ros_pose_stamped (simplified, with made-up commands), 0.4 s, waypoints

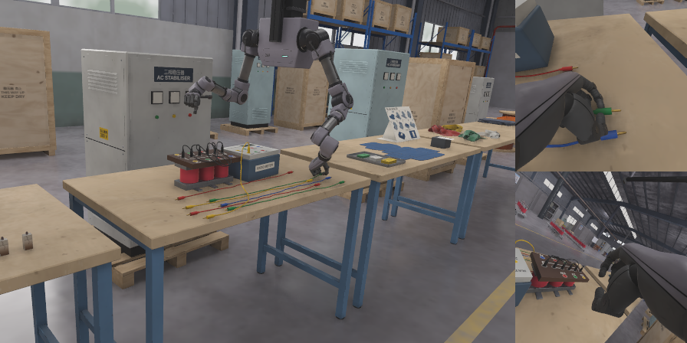R 511 -172 285, 43 43 -80, 62 51 60, 10, tips 16 29 109, 22 64 109, 5 44 74, -11 40 66, -27 37 59. L 135 398 12, -49 11 -86, -13 97 20, 0, tips 14 -35 108, 22 -55 109, 5 -44 66, -11 -40 59, -27 -39 53. Base. Camera 1904 1472 552, -74 -63 -26, -66 75 7
right_pose: {position: {x: 0.5115, y: -0.1715, z: 0.2845}, orientation: {x: 0.395, y: 0.862, z: 0.299, w: 0.110}}
right_gripper: {position: 0.0099}
right_thumb: {thumb_x: 0.0156, thumb_y: 0.0288, thumb_z: 0.1086}
right_index: {index_x: 0.0224, index_y: 0.0636, index_z: 0.1095}
right_middle: {middle_x: 0.0050, middle_y: 0.0439, middle_z: 0.0743}
right_ring: {ring_x: -0.0113, ring_y: 0.0403, ring_z: 0.0664}
right_little: {little_x: -0.0270, little_y: 0.0373, little_z: 0.0594}
left_pose: {position: {x: 0.1346, y: 0.3984, z: 0.0123}, orientation: {x: 0.089, y: -0.961, z: -0.081, w: 0.250}}
left_gripper: {position: 0.0000}
left_thumb: {thumb_x: 0.0141, thumb_y: -0.0352, thumb_z: 0.1076}
left_index: {index_x: 0.0216, index_y: -0.0553, index_z: 0.1088}
left_middle: {middle_x: 0.0050, middle_y: -0.0436, middle_z: 0.0664}
left_ring: {ring_x: -0.0115, ring_y: -0.0404, ring_z: 0.0588}
left_little: {little_x: -0.0274, little_y: -0.0386, little_z: 0.0535}
base: {forward: 0.0000, left: 0.0000, turn_left: 0.000}

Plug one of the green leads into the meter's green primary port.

right_pose: {position: {x: 0.5118, y: -0.1719, z: 0.2846}, orientation: {x: 0.395, y: 0.861, z: 0.299, w: 0.110}}
right_gripper: {position: 0.0095}
right_thumb: {thumb_x: 0.0154, thumb_y: 0.0295, thumb_z: 0.1084}
right_middle: {middle_x: 0.0050, middle_y: 0.0439, middle_z: 0.0742}
right_ring: {ring_x: -0.0113, ring_y: 0.0403, ring_z: 0.0663}
right_little: {little_x: -0.0272, little_y: 0.0372, little_z: 0.0600}
left_pose: {position: {x: 0.1348, y: 0.3971, z: 0.0127}, orientation: {x: 0.090, y: -0.961, z: -0.079, w: 0.250}}
left_gripper: {position: 0.0006}
left_thumb: {thumb_x: 0.0169, thumb_y: -0.0403, thumb_z: 0.1055}
left_index: {index_x: 0.0216, index_y: -0.0503, index_z: 0.1068}
left_middle: {middle_x: 0.0050, middle_y: -0.0446, middle_z: 0.0631}
left_ring: {ring_x: -0.0115, ring_y: -0.0419, ring_z: 0.0560}
left_little: {little_x: -0.0274, little_y: -0.0398, little_z: 0.0512}
base: {forward: 0.0001, left: 0.0002, turn_left: 0.000}
